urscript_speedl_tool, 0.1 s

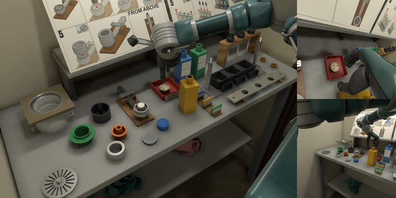R 40 551 773, -1 100 0, 18 0 98, 46, tips 15 16 124, 24 77 125, 6 77 125, -10 41 64, -21 38 58. Camera 680, -2 66 76, 100 3 0

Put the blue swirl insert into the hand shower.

speedl(in_tool([-0.019, -0.231, -0.011, 0.05, -0.04, -0.15]), a=5)
rq_move(133)
set_thumb([0.000, 0.000, 0.000])
set_index([0.000, 0.000, 0.000])
set_middle([0.000, 0.000, 0.000])
set_ring([-0.004, -0.003, 0.010])
set_little([0.000, 0.000, 0.000])
